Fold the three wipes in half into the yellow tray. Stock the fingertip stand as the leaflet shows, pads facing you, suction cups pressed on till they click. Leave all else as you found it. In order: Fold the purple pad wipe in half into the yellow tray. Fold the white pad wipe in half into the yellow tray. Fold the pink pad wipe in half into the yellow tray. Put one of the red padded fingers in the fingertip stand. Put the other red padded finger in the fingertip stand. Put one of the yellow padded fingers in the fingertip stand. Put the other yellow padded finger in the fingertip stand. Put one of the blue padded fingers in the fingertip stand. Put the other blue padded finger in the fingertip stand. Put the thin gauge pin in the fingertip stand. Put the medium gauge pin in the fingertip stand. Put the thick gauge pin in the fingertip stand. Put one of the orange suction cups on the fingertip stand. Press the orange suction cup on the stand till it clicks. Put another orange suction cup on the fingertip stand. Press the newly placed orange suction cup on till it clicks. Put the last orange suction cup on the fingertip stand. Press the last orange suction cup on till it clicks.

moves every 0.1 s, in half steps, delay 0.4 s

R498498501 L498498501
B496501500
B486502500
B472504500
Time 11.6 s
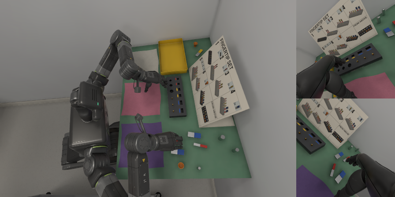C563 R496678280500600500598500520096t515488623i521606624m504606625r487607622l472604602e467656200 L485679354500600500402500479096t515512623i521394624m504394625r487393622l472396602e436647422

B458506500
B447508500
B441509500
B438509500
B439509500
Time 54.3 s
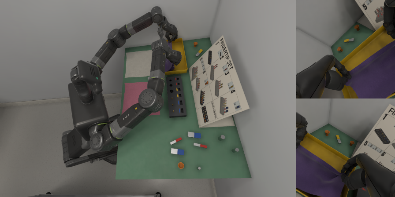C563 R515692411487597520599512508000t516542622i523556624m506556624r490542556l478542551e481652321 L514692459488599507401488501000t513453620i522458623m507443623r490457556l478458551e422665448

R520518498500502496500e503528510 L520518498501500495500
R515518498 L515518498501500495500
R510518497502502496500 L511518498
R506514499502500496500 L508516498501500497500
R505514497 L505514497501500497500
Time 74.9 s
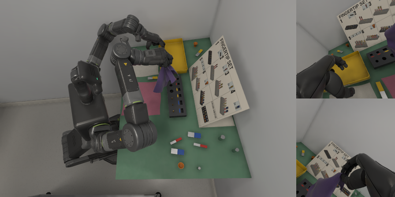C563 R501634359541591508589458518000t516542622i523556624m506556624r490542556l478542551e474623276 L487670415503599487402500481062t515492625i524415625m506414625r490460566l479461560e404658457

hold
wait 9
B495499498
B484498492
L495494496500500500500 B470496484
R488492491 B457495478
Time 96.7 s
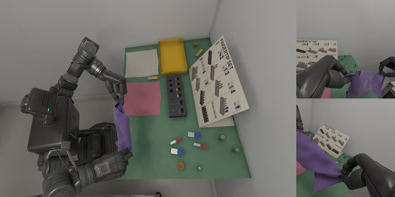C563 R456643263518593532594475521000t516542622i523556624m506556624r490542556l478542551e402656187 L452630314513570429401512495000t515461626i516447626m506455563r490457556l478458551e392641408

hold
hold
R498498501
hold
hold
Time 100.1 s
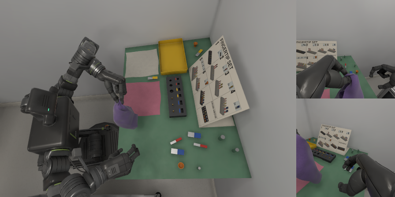C563 R456653267504583556599488512042t515518624i524575625m507575625r490540566l478539560e400664183 L452628312513570430401512495000t515461626i516447626m506455563r490457556l478458551e392640406

R498498480515498505500 L497490495
R500498484511498503500 L497492495
R497498488508498502500
R499498494
L497496502
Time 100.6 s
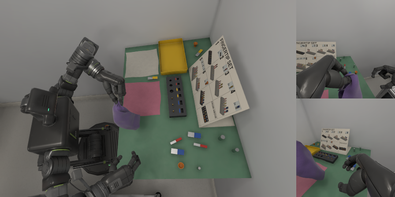C563 R456652260497573568599493512042t515518624i524575625m507575625r490540566l478539560e392670178 L452626309512570430401512495000t515461626i516447626m506455563r490457556l478458551e393638403

hold
hold
hold
hold
hold
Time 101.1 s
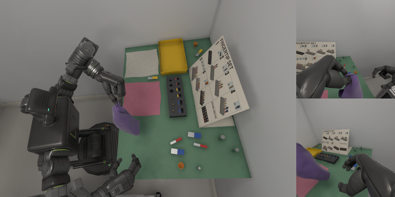C563 R456653258496570571599493513042t515518624i524575625m507575625r490540566l478539560e391671177 L452625309513570429401512495000t515461626i516447626m506455563r490457556l478458551e393637403

hold
hold
hold
hold
hold
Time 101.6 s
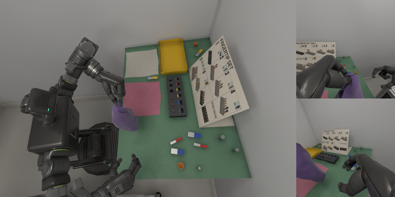C563 R456653258495570571599493513042t515518624i524575625m507575625r490540566l478539560e391671177 L452625309513570429401512495000t515461626i516447626m506455563r490457556l478458551e393637403

hold
hold
hold
hold
hold
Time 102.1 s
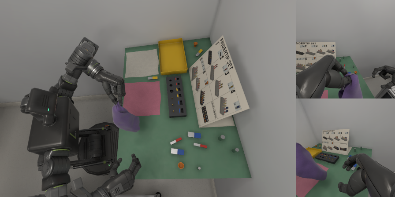C563 R456653258495570571599493513042t515518624i524575625m507575625r490540566l478539560e391671177 L452625309513570429401512495000t515461626i516447626m506455563r490457556l478458551e393637403

hold
hold
hold
hold
hold
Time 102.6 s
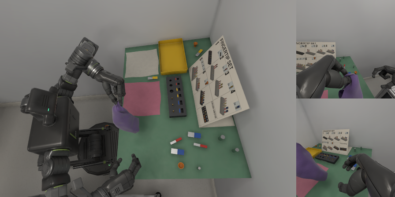C563 R456653258495570571599493513042t515518624i524575625m507575625r490540566l478539560e391671177 L452625309513570429401512495000t515461626i516447626m506455563r490457556l478458551e393637403

hold
hold
hold
hold
hold
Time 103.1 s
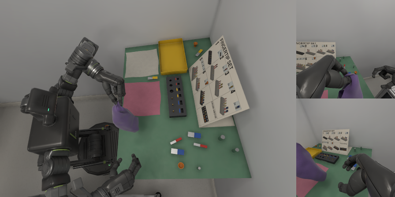C563 R456653258495570571599493513042t515518624i524575625m507575625r490540566l478539560e391671177 L452625309513570429401512495000t515461626i516447626m506455563r490457556l478458551e393637403

hold
hold
hold
hold
hold
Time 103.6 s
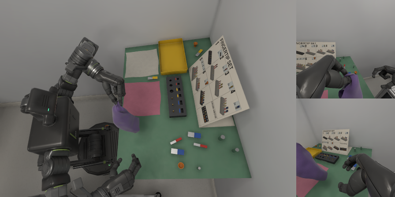C563 R456653258495570571599493513042t515518624i524575625m507575625r490540566l478539560e391671177 L452625309513570429401512495000t515461626i516447626m506455563r490457556l478458551e393637403

hold
hold
hold
hold
hold
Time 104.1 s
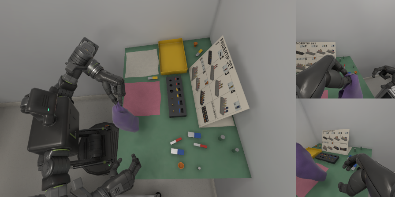C563 R456653258495570571599493513042t515518624i524575625m507575625r490540566l478539560e391671177 L452625309513570429401512495000t515461626i516447626m506455563r490457556l478458551e393637403

hold
hold
hold
hold
hold
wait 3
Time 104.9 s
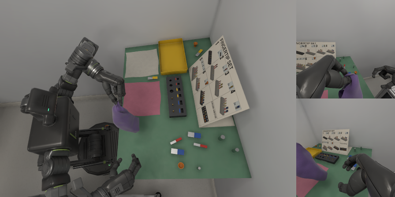C563 R456653258495570571599493513042t515518624i524575625m507575625r490540566l478539560e391671177 L452625309513570429401512495000t515461626i516447626m506455563r490457556l478458551e393637403

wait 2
Le510508494
Le523524491
Le533534485
Le537538480
R499496498 L499502503e530534484
R501498490497500502500 L501512502503498501500e520526490
R505500481494498501500 L504524502505498501500e510514497
R508500474492498502500 L504534502507498503500
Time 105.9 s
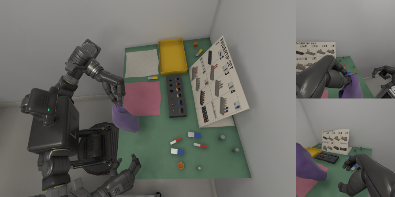C563 R456653258495570571599493513042t515518624i524575625m507575625r490540566l478539560e391671177 L452625309513570429401512495000t515461626i516447626m506455563r490457556l478458551e396641401

R509500469489496502500 L507542503509498504500
R512500465489496502500e500492504 L507546503509498504500
R514502461489496502500 L507548503511498503500
R515502459489498502500 L508550502511498503500
R514502461488498503500 L506550499512500504500
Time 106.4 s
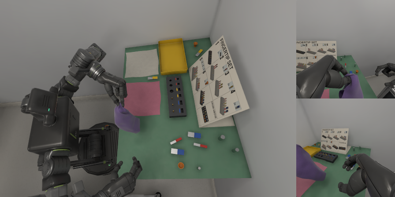C563 R457653255494572569599495514042t515518624i524575625m507575625r490540566l478539560e391671177 L454629309513572432401511494000t515461626i516447626m506455563r490457556l478458551e401646400

R515502463489498502500 L507550496510500506500
R515502463489496502500 L506550490509500504500
R512504462491498501500 L505548485509498504500
R512502465491498501500 L502546480509500504500
R513502467493500500500 L502544476508500502500
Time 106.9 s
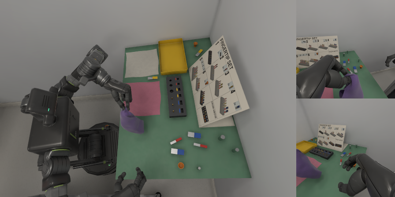C563 R461654245491578562599498517042t515518624i524575625m507575625r490540566l478539560e392670178 L456642309511578438401509493000t515461626i516447626m506455563r490457556l478458551e402650400

R512502470493498500500 L500544472508500502500e512506481
R511504472 L500542469507500503500e513504476
R510504473496500500500 L498538466507502503500e514504473
R510502473 L498538466507502503500e517508469
R510502473496500498500 L497538464507502503500e513502471
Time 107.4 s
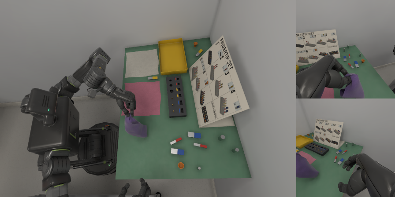C563 R465656235489582556598500519042t515518624i524575625m507575625r490540566l478539560e394669179 L457654305508583445400506494000t515461626i516447626m506455563r490457556l478458551e405653397

R510504473496500498500 L498538466505502501500e509492472
R511504475 L499538463505502501500
R511502475497500499500 L497536464505502501500
R511504475496500500500 L497538464507500503500
R511504475 L500538465507500503500
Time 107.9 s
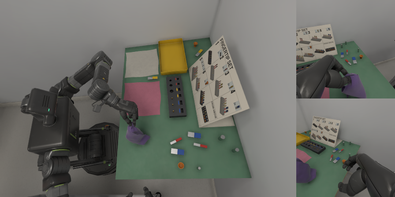C563 R468657228489584553598501519042t515518624i524575625m507575625r490540566l478539560e394669179 L458665297505586450400503495000t515461626i516447626m506455563r490457556l478458551e408654391

R509502476496500498500 L500536465505500501500
R509502476496500498500 L498536462505502501500
R507500477 L498536462505502501500
R508502479496500500500 L498534462507502500500
R509502480 L497534460507500500500
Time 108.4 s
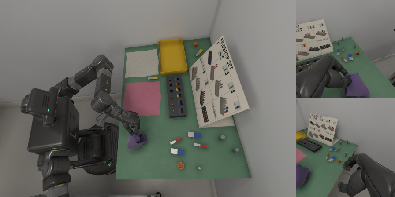C563 R472659221489585551598501519042t515518624i524575625m507575625r490540566l478539560e395669179 L458674288503589454400502496000t515461626i516447626m506455563r490457556l478458551e411654384

R509502483495500499500 L498530457507500500500
R506502483 L498530457507500500500
R504500484495500499500 L498528457507500500500
R505500485 L498528457507500500500
R506500487495500499500 L499528456509500499500
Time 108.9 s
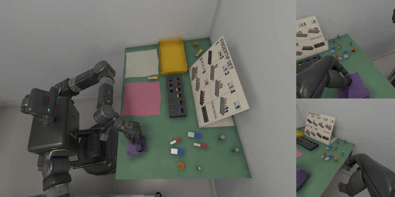C563 R474660216490587548598501519042t515518624i524575625m507575625r490540566l478539560e396668180 L458684279501591459400500498000t515461626i516447626m506455563r490457556l478458551e414656374

R506500487 L499528459509500499500
R504500488496500498500 L497526460507500500500
R503500489496500498500 L496522463504500500500
R504500491 L498520466506500499500
R505500492497500499500 L499518470506500499500
